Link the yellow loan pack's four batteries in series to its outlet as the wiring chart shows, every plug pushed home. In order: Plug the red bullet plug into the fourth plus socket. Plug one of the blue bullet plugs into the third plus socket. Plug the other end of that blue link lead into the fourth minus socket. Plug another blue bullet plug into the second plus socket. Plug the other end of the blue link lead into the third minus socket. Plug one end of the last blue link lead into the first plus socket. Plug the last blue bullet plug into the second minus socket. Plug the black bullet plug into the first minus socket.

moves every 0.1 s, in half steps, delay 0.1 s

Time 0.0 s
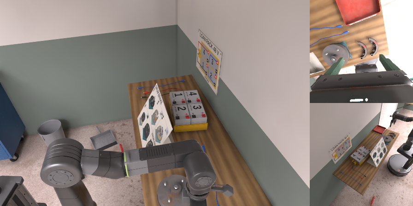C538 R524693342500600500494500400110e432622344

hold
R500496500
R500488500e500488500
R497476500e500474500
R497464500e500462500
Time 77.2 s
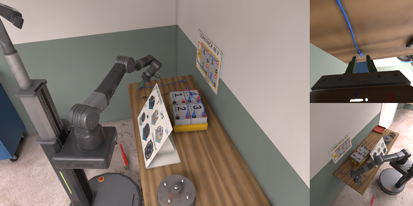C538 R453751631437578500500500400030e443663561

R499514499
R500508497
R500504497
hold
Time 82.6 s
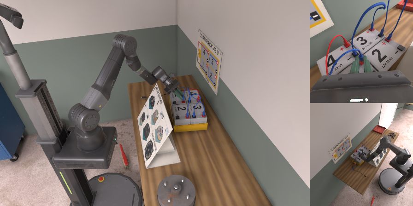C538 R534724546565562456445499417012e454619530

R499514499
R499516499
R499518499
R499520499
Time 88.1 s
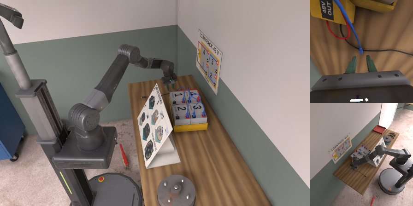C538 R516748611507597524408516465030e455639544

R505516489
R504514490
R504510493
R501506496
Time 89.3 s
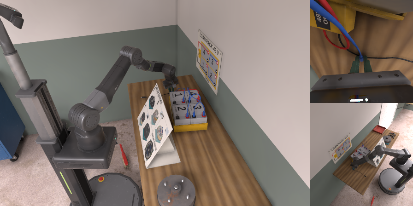C538 R518752609507597525408516464012e457640544

hold
R494474500500496500500
R489450497501490499500
R485430486504478496500
R484428471504466496500
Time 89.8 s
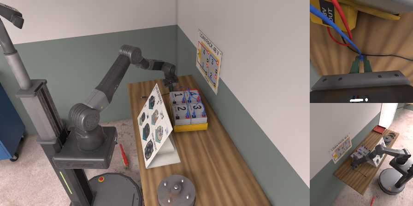C538 R516746608506596526410517459012e455634541

R485434461505458494500
R487446455505456491500
R490450449505458491500
R493452444505458491500
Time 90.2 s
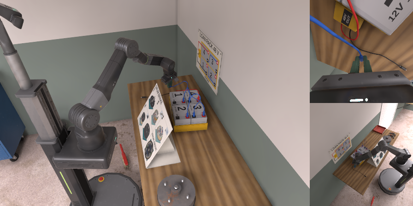C538 R513732599503595532430525433012e453621532

R495452435507458490500
R499454431505458489500
R502452425507458487500
R504454424507458487500
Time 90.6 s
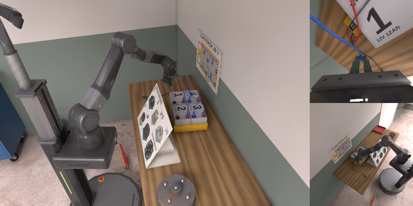C538 R513723586500593536453532418012e453610521

R505456419505458486500
R505460419505458486500
R505462419505458486500
R503464421507458484500
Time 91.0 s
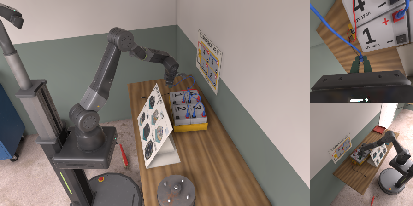C538 R515713567498591541488540409012e452601509

R501466421507460484500
R499468419508460483500
R499468419508460483500
R498468418508460483500
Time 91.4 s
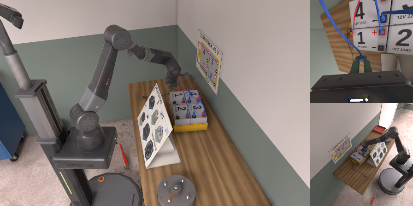C538 R515708552496589545517545412012e450595497

R496470417508460483500
R496470417509462481500
R498472418509462481500
R498472421509460479500
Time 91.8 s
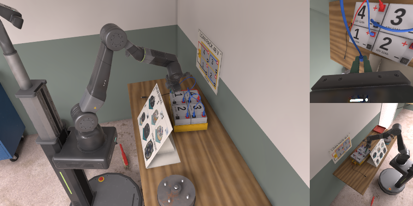C538 R515701535495587550547546425012e448590486

R501478424509462479500
R506482426511462480500
R515490432511462480500
R522496439511462480500
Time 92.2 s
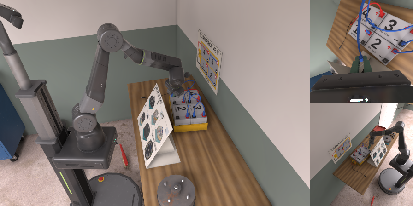C538 R516697519493583555572542445012e448589478

R524504448511462480500
R523512456512464478500
R519518463512464478500
R513520471515464478500
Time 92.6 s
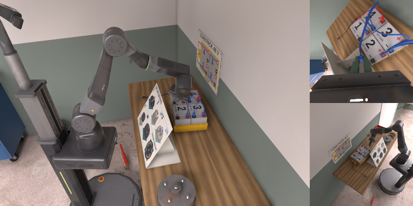C538 R522699507489579560591532475012e456593473

R509524481515464478500
R503528489516464480500
R497532497516466480500
R494532500518468478500
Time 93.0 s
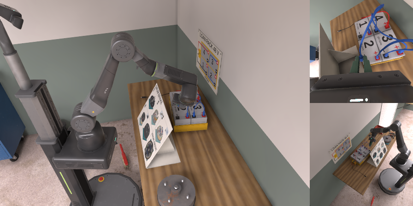C538 R524706505484574566598518503012e464598471

R492536503516470480500
R490540505515474481500
R492546506514478485500
R492546506511484488500
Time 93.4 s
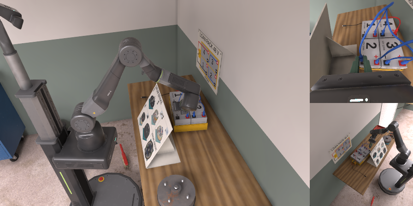C538 R522713506481569570597505522012e471604470

R494542503507492493500
R494530500503496497500
R496516499
R499504499499500499500
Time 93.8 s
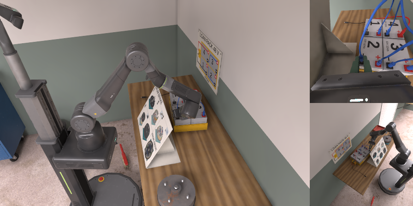C538 R521721506479566572596500528012e476608470

hold
R497498500
hold
hold
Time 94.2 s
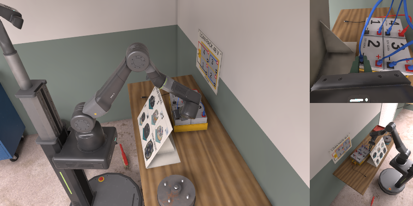C538 R521722506479567571596499528012e475608470

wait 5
R499504501503500500500
R499510501504500498500
R499514501
R497514500
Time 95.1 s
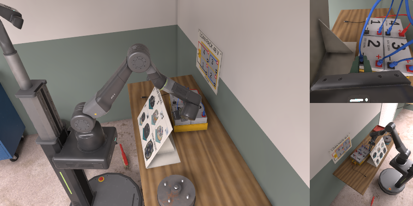C538 R521724507480566573596498528012e477610470

R497516500
R499516499
R499518499
R499520499
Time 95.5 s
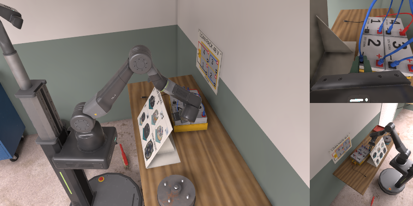C538 R521726507480565573596498528012e478611470

R497516500497500500500
hold
R497504500
R497500500
R497498500
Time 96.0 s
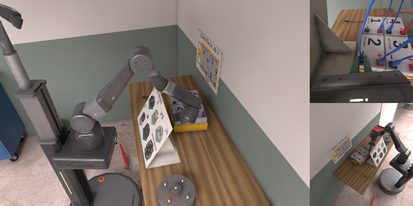C538 R522726507479565573596498528012e479612470

hold
hold
R499498499500500500513
hold
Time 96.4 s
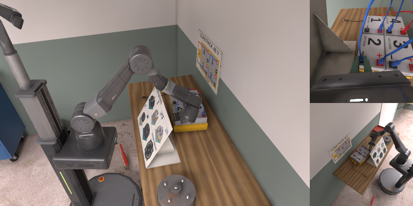C538 R521726507480565573596499528012e478611470

hold
hold
R497500500
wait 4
R499498499
R501490493
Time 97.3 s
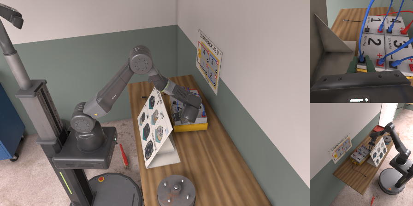C538 R521726507480565573596499528025e478611470

R504476482
R506454470499500501500
R507432460497500503500
R502416469490504510500
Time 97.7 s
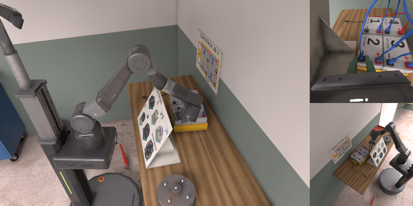C538 R523719502479566572596500528025e474607467

R493404493482510519500
R482404522475514523500
R476416537471516525500
R472430545471518525500
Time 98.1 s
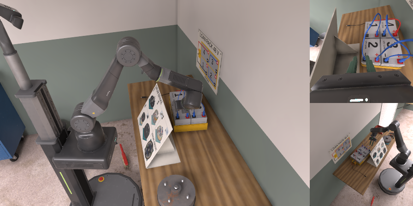C538 R521700502475573564597516519025e461596471

R469440550471520525500
R469454556470522523505
R469472565471524522500
R471492572471522522500
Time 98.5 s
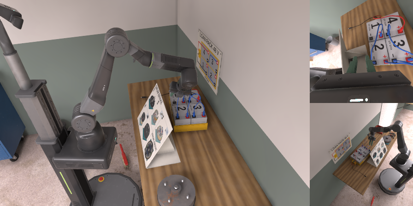C538 R515689514471581551594535498025e452591479

R472510579471522522500
R473524584471522522500
R473532584471524522500
R471538583471524519500
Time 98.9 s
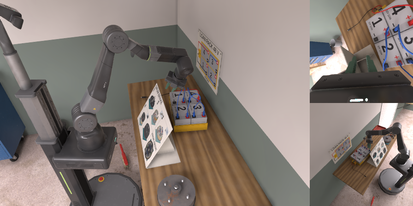C538 R509692531464585538585547474030e453594490

R467540582471524519500
R464540579471524519500
R460544575469524518500
R455546573469524518500
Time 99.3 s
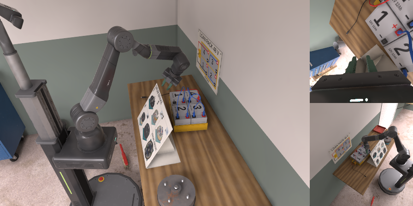C538 R502702551457587523569549446030e455601504

R450546571471524519500
R447548568471524519500
R447552568469524518500
R443556570469524518500
